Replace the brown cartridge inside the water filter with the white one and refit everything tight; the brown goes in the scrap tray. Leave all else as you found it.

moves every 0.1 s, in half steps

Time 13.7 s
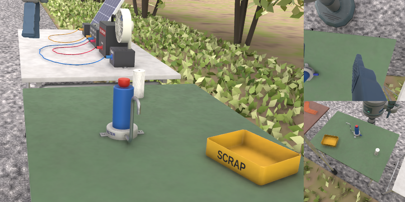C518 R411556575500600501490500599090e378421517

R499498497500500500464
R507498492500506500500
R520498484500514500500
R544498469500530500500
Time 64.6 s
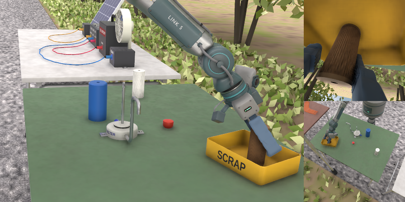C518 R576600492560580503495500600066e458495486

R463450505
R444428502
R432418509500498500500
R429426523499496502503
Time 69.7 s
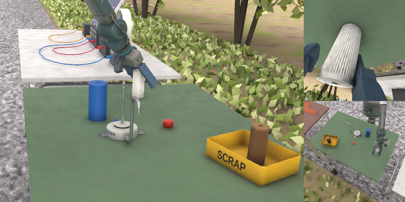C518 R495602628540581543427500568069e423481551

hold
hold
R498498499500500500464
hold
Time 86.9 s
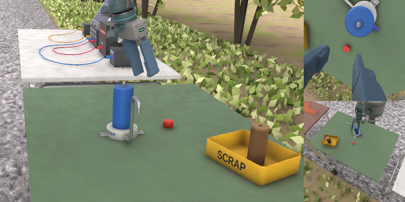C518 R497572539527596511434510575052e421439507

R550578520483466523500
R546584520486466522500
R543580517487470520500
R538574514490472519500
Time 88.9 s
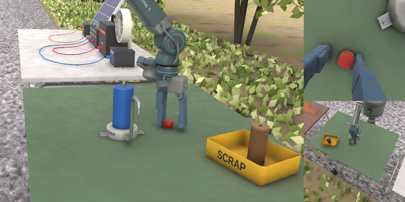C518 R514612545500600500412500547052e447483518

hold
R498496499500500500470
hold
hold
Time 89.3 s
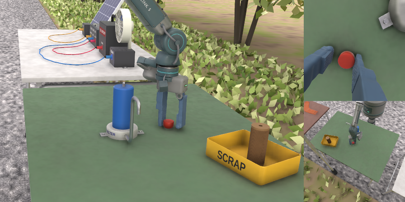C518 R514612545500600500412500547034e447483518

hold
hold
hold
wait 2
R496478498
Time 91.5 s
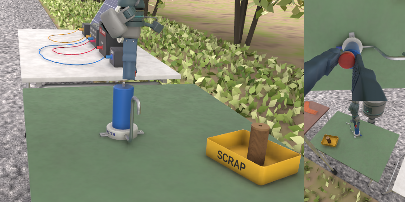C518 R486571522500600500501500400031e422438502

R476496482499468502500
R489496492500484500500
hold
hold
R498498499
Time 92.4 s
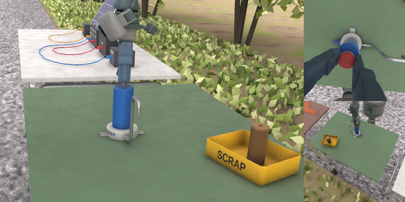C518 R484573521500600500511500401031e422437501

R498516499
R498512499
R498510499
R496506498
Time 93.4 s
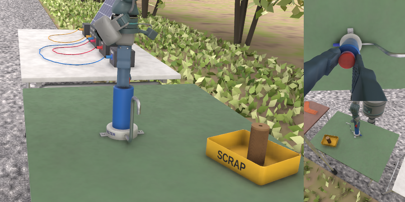C518 R483575521500600500490500401031e423439502

R486502504500612500500
R487502507500622500500
R488502509499624502500
R492502511499624502500
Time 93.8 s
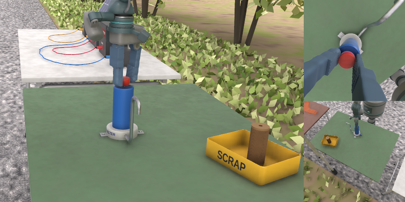C518 R481575523501600500419501441031e422438503

R493502512499624502500
R497502514499624502500
R500502513499624502500
R502502513500622500500
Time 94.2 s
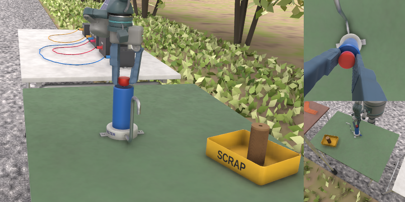C518 R480575526501600500401501515031e421438504

R505502512500622500500
R509502509500624500500
R511502506500624500500
R512502502500624500500
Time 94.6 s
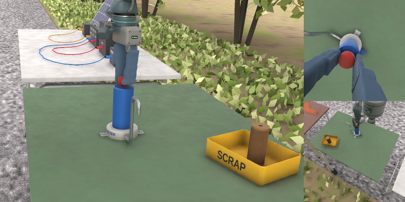C518 R482575529500600500459500591031e423440506

R513502500500624500500
R513502498500624500500
R513502493498624499500
R510502490498624499500
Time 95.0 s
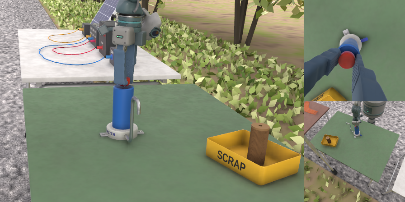C518 R486576528500600500545500589031e424441505

R508502489498624499500
R505502487498622499500
R503502486498622499500
R500502484497624501500
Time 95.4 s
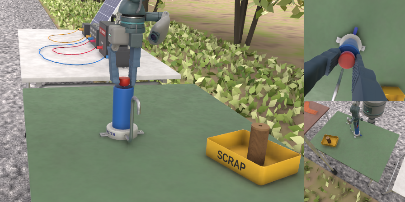C518 R488576526500600501598499522031e425441504

R497502485497624501500
R492502485497624501500
R491502486499622502500
R490502490499606502500
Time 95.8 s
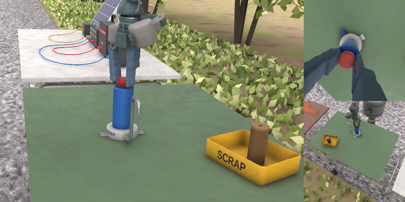C518 R487576522501600501579500438031e425440502

R490502493499584502500
R495502497499548502500
R498502499499518502500
hold
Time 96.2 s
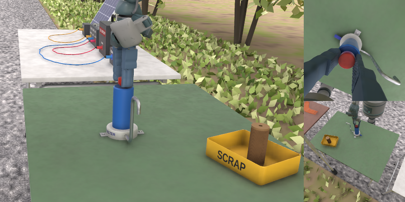C518 R486576521500600500550500413031e424440502

R500502500500502500500
hold
R498498499500500500500
hold
hold
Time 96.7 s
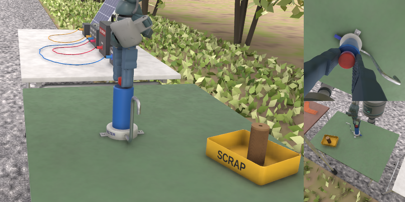C518 R486576521500600500550500413031e424440502

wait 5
R498498499500500500515
hold
hold
hold
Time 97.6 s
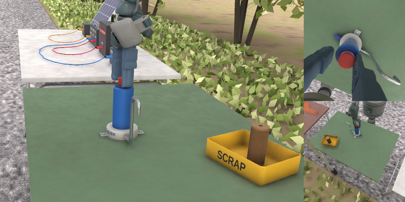C518 R486576521500600500550500413046e424440502

hold
R501498498501482498500
R511498497501452498500
R515498501500420500500
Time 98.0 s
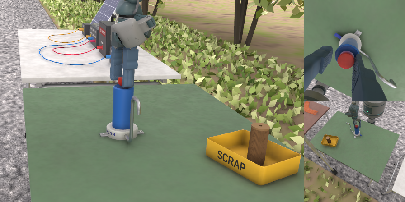C518 R486576521500600500557500418046e425440502

R513498509500396500500
R507498517502382501500
R503496520502378501500
R498498521501378498500
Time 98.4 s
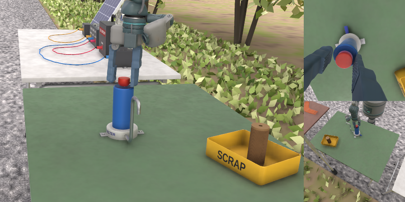C518 R489576524500600500598500480046e426442503

R493498521501378498500
R490496519501378498500
R487496516502378501500
R482498513502378501500
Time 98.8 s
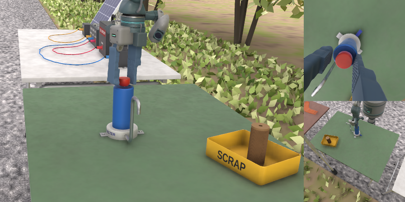C518 R488576528500600500577500564046e425442506

R479498509502378501500
R478498504503378499500
R476498498502378501500
R474498493500378500500
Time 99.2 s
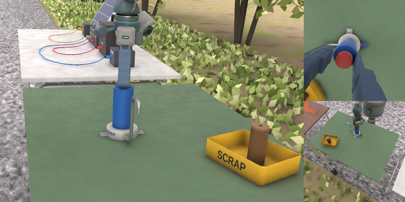C518 R484576530500600500499500600046e423440506

R478496490500378500500
R480496487502378501500
R483498482502378501500
R487498477502378501500
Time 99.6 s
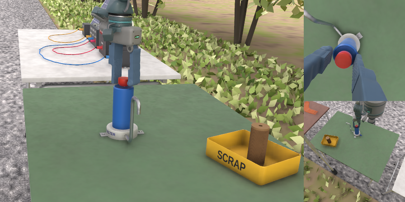C518 R480576528500600500422500562046e421438505

R492498477500378500500
R497498476500380500500
R502498476500378500500
R507496479500378500500
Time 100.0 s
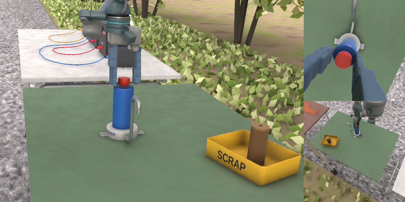C518 R479576523501600500405501468046e421437503

R510498481500378500500
R514498483500378500500
R517498486500378500500
R516496495500390500500
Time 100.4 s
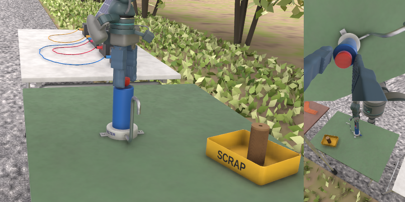C518 R482576520500600500465501406046e422438501

R513498505500408500475
R510498507500438500500
hold
R498496499500494500500
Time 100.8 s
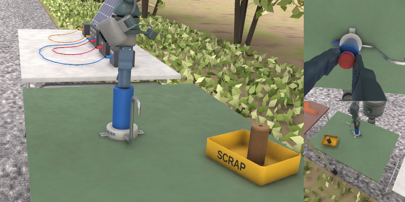C518 R484576521500600500511500401031e424439502

hold
R495496497500520500500
R492496498500550500500
R487496500500582500500
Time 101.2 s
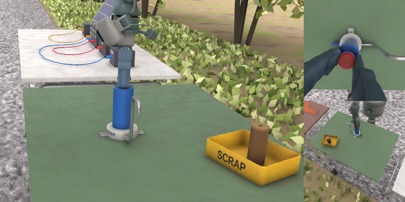C518 R484576521500600500495500400031e423439502

R485496503498606499500
R484498505498618499500
R486498509500620500500
R487498511500622500500
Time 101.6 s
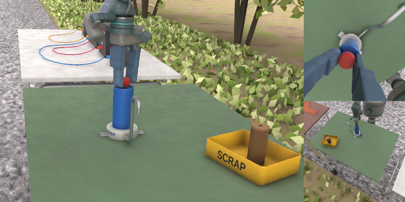C518 R481576523501600500424500435031e422438503

R491498513500622500500
R495498513502622501500
R497498514502622501500
R500498513500622500500
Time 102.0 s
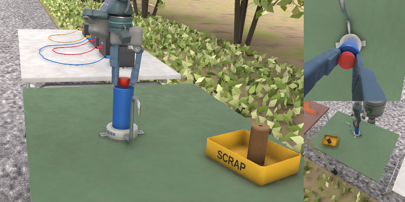C518 R480576526500600499402500518031e422438504

R505498512500622500500
R506498510501622498500
R510498507501622498500
R512496504500622500500
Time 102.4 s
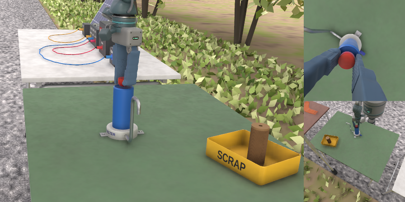C518 R482576528500600500442500581031e422440506

R512496502498624499500
R513496498498624499500
R512496495498622499500
R512496491498622499500
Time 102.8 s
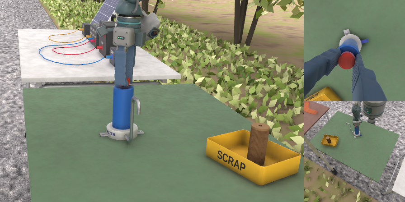C518 R485576529500600501537499593031e424441505

R508496489498622499500
R508496486497622501500
R504496484497622501500
R501496482497622501500
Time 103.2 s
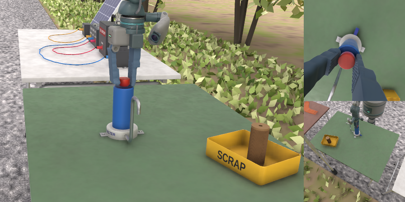C518 R488576526501600501596499530031e425441504

R498496483497622501500
R493496483497622501500
R491498484499622502500
R489498487499610502500
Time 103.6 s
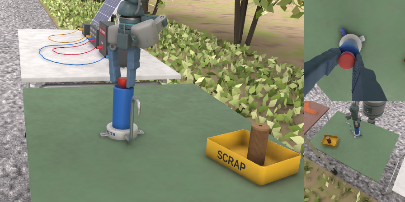C518 R487576523501600501583499445031e425441502

R490498490499592502500
R492498493499562502500
R495498497499528502500
hold
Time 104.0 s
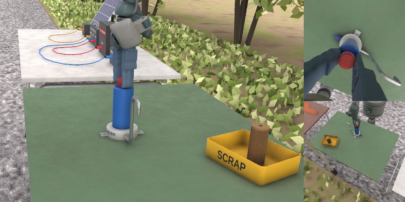C518 R486576522501600500550500413031e424440502

hold
R498496499500500500516
hold
hold
hold
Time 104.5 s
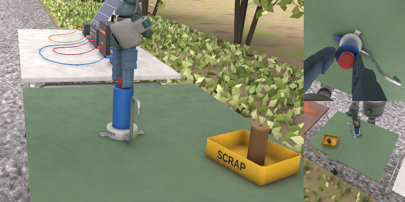C518 R486576521500600500549500413047e424440502

hold
hold
R498498499500494500500
R505498498500466500500
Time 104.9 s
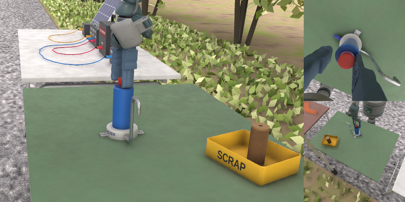C518 R486576521500600500553500415047e424440502

R513498498500434500500
R516498504500406500500
R511498513502388501500
R505498521502380501500
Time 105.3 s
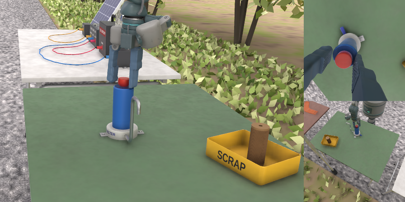C518 R489576523499600500595501470047e426442503

R500496521501378498500
R496496520501378498500
R491496520503378499500
R488498518502378501500
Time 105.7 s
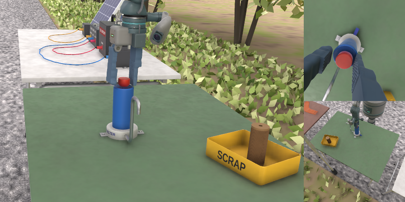C518 R488576527500600500589500545047e426442505

R483498514501378498500
R481498510501378498500
R477496506502378501500
R477498501502378501500
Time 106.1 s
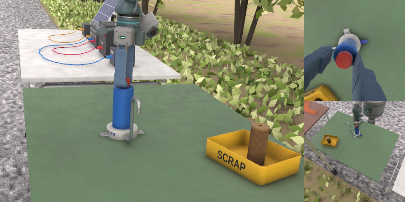C518 R484576530500600500510500600047e424441506

R476498498502378501500
R477498492502378501500
R479496489500378500500
R482498483500378500500
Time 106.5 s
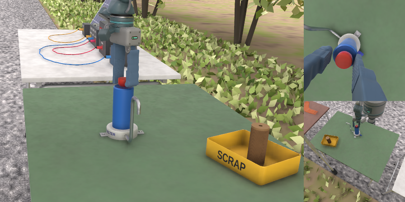C518 R480576529501600500429501570047e422439506

R485498481502378501500
R490498476502378501500
R493496476500380500500
R497496476500378500500
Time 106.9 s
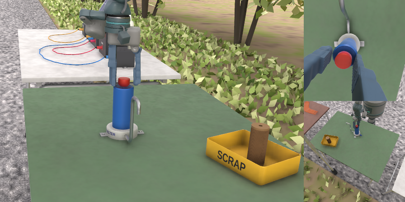C518 R478576524501600500401501490047e421437504

R503498477500378500500
R510498478500378500500
R514498483500378500500
R517498486500378500500
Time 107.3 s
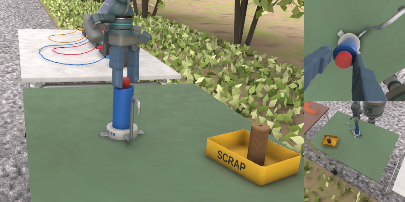C518 R481576520500600500445501416047e422438502

R516498491500382500500
R514496499500398500500
R512496507500422500474
R506498506500456500500
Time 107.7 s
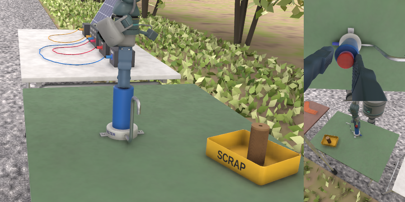C518 R484576521500600500509500400035e424439501

hold
hold
R496498498501508498500
R492498498501534498500
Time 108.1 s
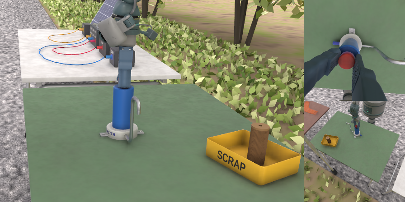C518 R484576521500600500507500400031e424439502

R489498499500566500500
R486498501500596500500
R484498505500614500500
R485498508500620500500
